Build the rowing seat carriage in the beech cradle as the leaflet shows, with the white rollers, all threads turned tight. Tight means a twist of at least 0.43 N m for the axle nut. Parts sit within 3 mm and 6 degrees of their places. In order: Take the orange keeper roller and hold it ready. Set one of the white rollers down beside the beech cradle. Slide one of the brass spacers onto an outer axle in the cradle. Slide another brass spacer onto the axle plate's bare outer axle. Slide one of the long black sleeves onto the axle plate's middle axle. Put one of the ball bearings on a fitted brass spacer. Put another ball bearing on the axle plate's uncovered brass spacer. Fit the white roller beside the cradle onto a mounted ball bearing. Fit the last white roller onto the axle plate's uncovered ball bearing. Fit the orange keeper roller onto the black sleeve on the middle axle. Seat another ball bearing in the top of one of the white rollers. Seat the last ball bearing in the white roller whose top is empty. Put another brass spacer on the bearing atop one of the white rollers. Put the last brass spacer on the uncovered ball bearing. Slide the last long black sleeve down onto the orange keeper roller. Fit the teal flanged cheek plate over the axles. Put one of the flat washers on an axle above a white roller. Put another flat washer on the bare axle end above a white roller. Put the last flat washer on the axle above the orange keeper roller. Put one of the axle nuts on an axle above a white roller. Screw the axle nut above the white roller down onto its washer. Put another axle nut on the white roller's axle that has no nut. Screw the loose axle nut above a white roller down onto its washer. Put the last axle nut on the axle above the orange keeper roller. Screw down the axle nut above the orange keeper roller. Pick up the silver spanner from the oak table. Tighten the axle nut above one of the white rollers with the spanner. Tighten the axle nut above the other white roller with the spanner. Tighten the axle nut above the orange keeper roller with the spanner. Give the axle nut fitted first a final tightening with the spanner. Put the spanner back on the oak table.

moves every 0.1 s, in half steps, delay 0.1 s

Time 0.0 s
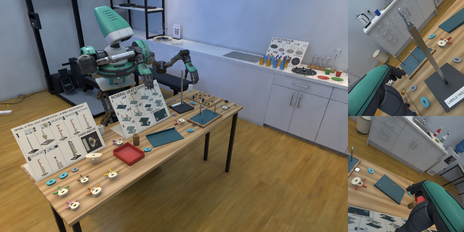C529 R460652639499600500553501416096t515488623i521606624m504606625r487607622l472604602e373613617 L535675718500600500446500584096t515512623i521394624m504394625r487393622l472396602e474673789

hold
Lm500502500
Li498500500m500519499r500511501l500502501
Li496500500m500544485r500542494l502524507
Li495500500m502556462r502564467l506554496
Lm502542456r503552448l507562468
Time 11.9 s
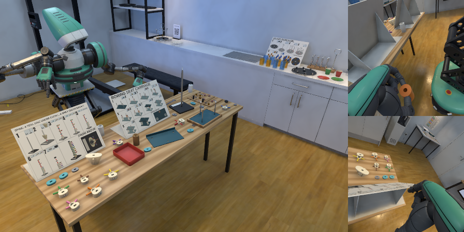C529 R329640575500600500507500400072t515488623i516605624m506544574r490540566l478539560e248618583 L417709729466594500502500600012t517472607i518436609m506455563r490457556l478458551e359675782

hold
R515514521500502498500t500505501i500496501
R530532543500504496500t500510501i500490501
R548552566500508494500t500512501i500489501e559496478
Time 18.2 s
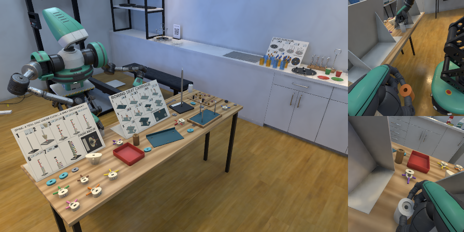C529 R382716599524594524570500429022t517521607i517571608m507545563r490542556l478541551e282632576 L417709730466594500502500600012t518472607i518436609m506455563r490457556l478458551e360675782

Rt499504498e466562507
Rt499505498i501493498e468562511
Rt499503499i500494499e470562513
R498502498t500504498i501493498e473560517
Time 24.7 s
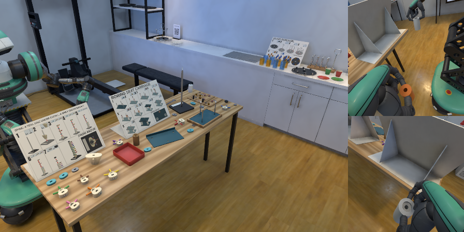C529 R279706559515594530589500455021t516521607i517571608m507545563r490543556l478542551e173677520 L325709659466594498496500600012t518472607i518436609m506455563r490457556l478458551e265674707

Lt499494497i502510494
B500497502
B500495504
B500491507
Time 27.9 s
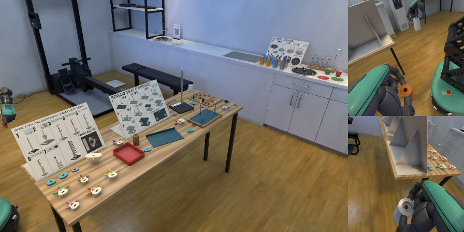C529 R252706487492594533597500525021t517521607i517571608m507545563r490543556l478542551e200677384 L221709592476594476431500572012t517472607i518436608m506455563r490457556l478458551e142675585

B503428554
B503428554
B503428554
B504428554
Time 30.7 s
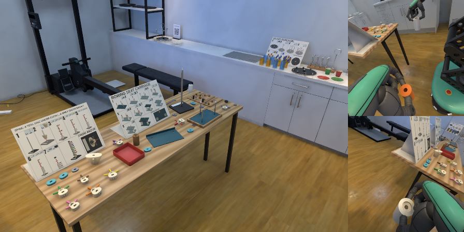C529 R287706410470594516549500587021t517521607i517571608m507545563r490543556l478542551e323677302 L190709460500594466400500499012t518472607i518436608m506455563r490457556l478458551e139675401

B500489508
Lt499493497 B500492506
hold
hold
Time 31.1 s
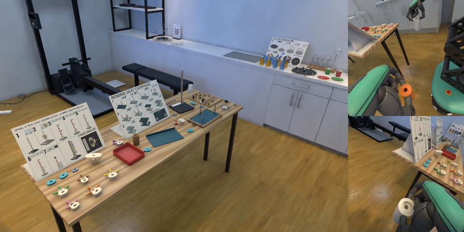C529 R289706408470594516547500588021t517521607i517571608m507545563r490543556l478542551e326677302 L190709456501594466400500497012t518472607i518436608m506455563r490457556l478458551e141675397

hold
hold
hold
hold
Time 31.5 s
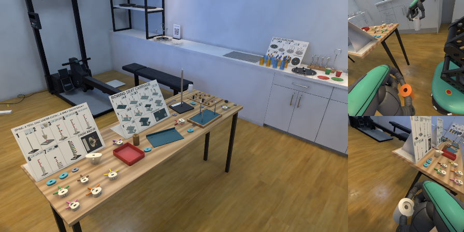C529 R289706408470594516547500588021t517521607i517571608m507545563r490543556l478542551e326677302 L190709456501594466400500497012t518472607i518436608m506455563r490457556l478458551e141675397

B500499501
B500497503
B500493505
B500489508
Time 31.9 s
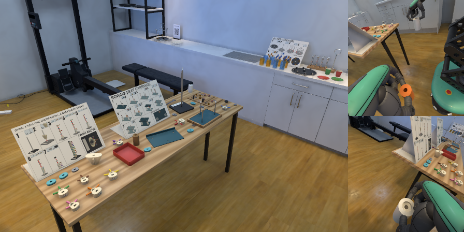C529 R289706408470594515546500589021t517521607i517571608m507545563r490543556l478542551e327677302 L190709456501594466400500496012t518472607i518436608m506455563r490457556l478458551e141675395

B501485511
B501482514
B501478516
B501475519
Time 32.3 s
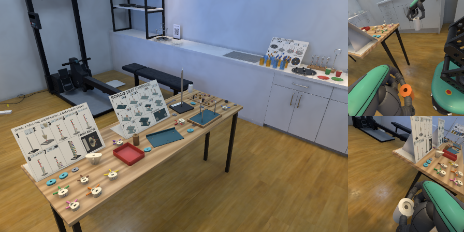C529 R292706406469594514543500590021t517521607i517571608m507545563r490543556l478542551e335677301 L191709450503594466400500493012t518472607i518436608m506455563r490457556l478458551e145675387

B501472522
B501468524
B501464527
B502461529
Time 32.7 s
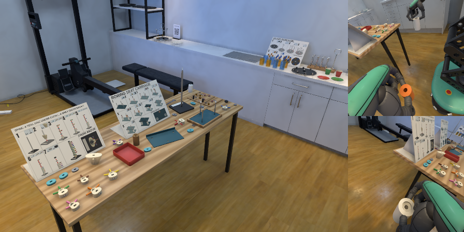C529 R297706402469594512537500593021t517521607i517571608m507545563r490543556l478542551e348677300 L194709440505594466401500487012t518472607i518436608m506455563r490457556l478458551e153675373

B502458532
B503455534
B503453537
B503450538
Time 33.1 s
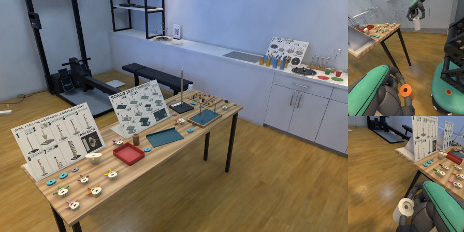C529 R304706398468594510530500595021t517521607i517571608m507545563r490543556l478542551e361677300 L199709427508594467402500479012t518472607i518436608m506455563r490457556l478458551e161675359

B503447540
B503444542
B503442544
B503440546
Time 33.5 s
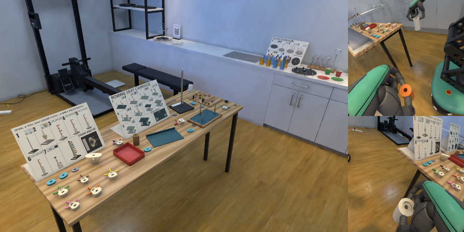C529 R317706392467594506517500599021t517521607i517571608m507545563r490543556l478542551e388677303 L208709407512594468406500466012t518472607i518436608m506455563r490457556l478458551e182675333

B504438548
B505436549
B505434550
B504432551
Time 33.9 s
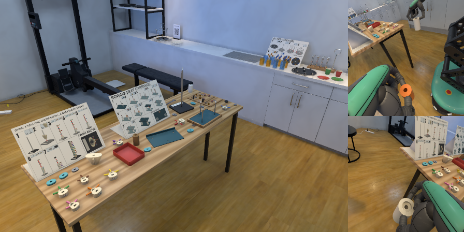C529 R328706388466594502505500600021t517521607i517571608m507545563r490543556l478542551e407677308 L219709391516594470411500455012t518472607i518436608m506455563r490457556l478458551e199675316

B504431552
B505430553
B505429554
Lt499493497 B505428555
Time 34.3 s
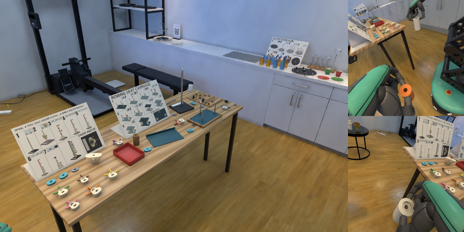C529 R346706385467594496488500599021t517521607i517571608m507545563r490543556l478542551e441677321 L238709369520594473419500441012t518472607i518436608m506455563r490457556l478458551e235675290

B505427556
B506426556
B505426556
B505427556
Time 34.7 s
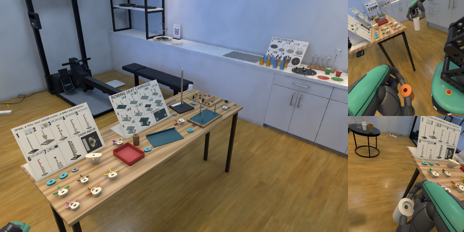C529 R363706385468594491473500596021t517521607i517571608m507545563r490543556l478542551e466677337 L258709352524594476430500429012t517472607i518436608m506455563r490457556l478458551e268675273

B505427556
B506426555
B505427555
B505428555
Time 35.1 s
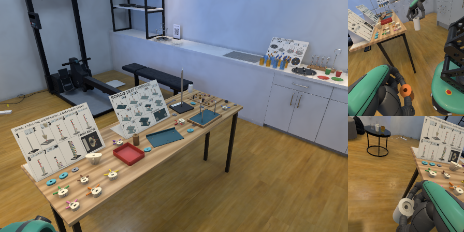C529 R379706388470594486458500591021t517521607i517571608m507545563r490543556l478542551e489677357 L281709339528594481442500419012t517472607i518436608m506455563r490457556l478458551e304675263

B505429555
B505429554
B505430553
B505432551
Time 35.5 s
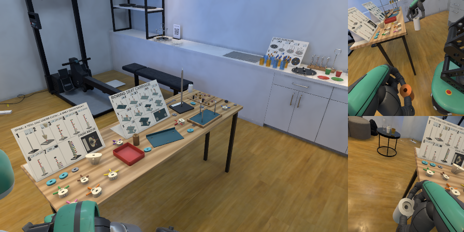C529 R394706393472594481444500583021t517521607i517571608m507545563r490543556l478542551e508677379 L306709329531594485455500410012t517472607i518436608m506455563r490457556l478458551e339675257

B504434550
B504435549
B504437548
B504439547
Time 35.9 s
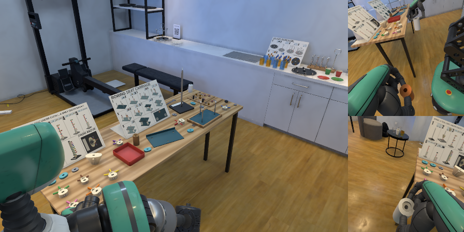C529 R406706399475594478434500575021t517521607i517571608m507545563r490543556l478542551e519677396 L326709325532594489467500406012t517472607i518436608m506455563r490457556l478458551e364675257

B504441545
B504443543
B503446541
B502449539
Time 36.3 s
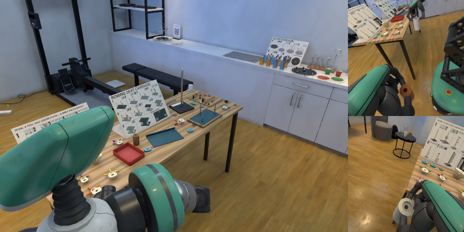C529 R419706408478594474424500565021t517521607i517571608m507545563r490543556l478542551e532677424 L350709323533594494481500402012t517472607i518436608m506455563r490457556l478458551e401675262

B502451537
B503454535
B503457533
B502461530
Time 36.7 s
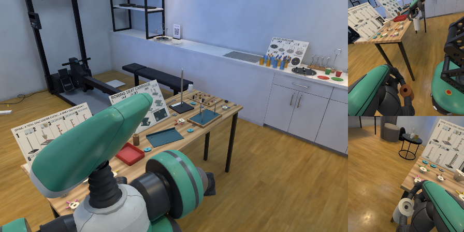C529 R427706415481594472418500557021t517521607i517571608m507545563r490543556l478542551e538677442 L368709323534594497491500400012t517472607i518436608m506455563r490457556l478458551e424675268

B501463527
B501467525
B501470523
B501474520
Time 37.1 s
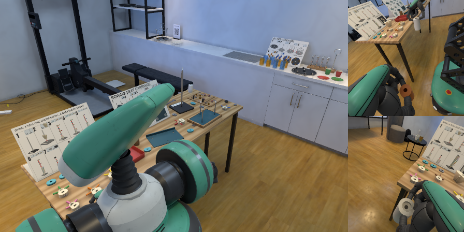C529 R432706421483594471414500551021t517521607i517571608m507545563r490543556l478542551e540677453 L380709324534594500498500400012t517472607i518436608m506455563r490457556l478458551e437675272

B501477517
B501480515
B501484512
B500488509
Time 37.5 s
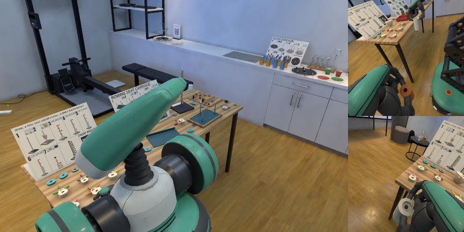C529 R436706425485594470411500546021t517521607i517571608m507545563r490543556l478542551e542677465 L389709326534594502504500400012t517472607i518436608m506455563r490457556l478458551e450675278

B500492507
B500495504
hold
B500497500
